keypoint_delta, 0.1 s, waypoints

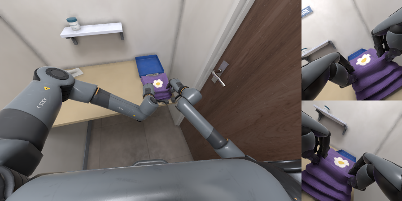R 122 532 476, -27 88 40, -20 -46 87, 2, tips 12 33 123, 24 49 125, 6 54 125, -13 49 122. L 5 534 447, 8 88 47, 19 45 -87, 0, tips 19 -41 123, 24 -57 126, 6 -55 126, -13 -48 121. Base. Head -4 55. Camera 628, 0 82 57, 100 0 0

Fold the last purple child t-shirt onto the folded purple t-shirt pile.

R502498500499498504501502496t505502498i501511500m500511499r499517501 L500498498502505490498495510t498512500i501491499m500488499r498479502 B500500500 E500496
